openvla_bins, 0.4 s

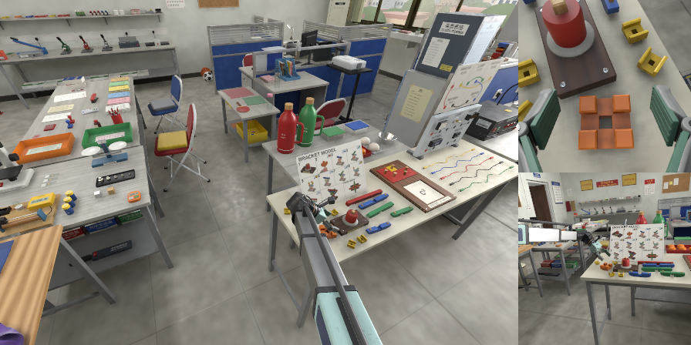R 332 223 1044, 77 44 46, 11 62 -78, 82. Base. Camera 926, 0 -78 -63

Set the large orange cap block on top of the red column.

127 141 139 128 128 128 218 128 128 128
